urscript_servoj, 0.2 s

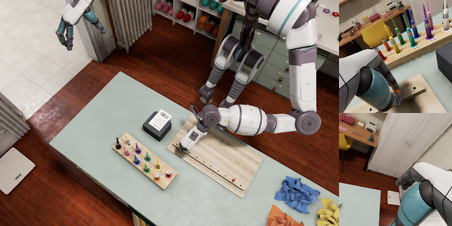R joints 95 46 -50 97 57 -104 47, 750 -291 586, -1 0 -100, 98 -20 -1, 119, tips 21 -13 152, 30 130 154, 6 130 155. L joints 37 43 -49 113 14 -71 67, 636 162 51, 8 -11 -99, -98 -17 -6, 0, tips 21 -45 153, 24 -72 155, 8 -54 86. Torso joints 550. Base. Camera 1027 415 1242, -35 -33 -87, -70 72 1
servoj([1.6548, 0.7998, -0.8645, 1.6881, 0.9964, -1.8103, 0.8120]) # right
rq_move(0) # right
set_thumb([0.021, -0.013, 0.152]) # right
set_index([0.030, 0.130, 0.154]) # right
set_middle([0.006, 0.130, 0.155]) # right
servoj([0.6464, 0.7436, -0.8538, 1.9719, 0.2408, -1.2409, 1.1750]) # left
rq_move(255) # left
set_thumb([0.021, -0.045, 0.153]) # left
set_index([0.024, -0.072, 0.155]) # left
set_middle([0.008, -0.054, 0.086]) # left
set_torso([0.550])
set_base([0.000, 0.000, 0.0000])

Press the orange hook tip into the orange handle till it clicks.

servoj([1.6541, 0.7996, -0.8649, 1.6868, 0.9961, -1.8095, 0.8114]) # right
servoj([0.6788, 0.7455, -0.8364, 1.9828, 0.2818, -1.2749, 1.1517]) # left
set_thumb([0.023, -0.063, 0.146]) # left
set_index([0.027, -0.053, 0.148]) # left
set_middle([0.008, -0.054, 0.082]) # left
set_base([0.000, 0.000, 0.0001])
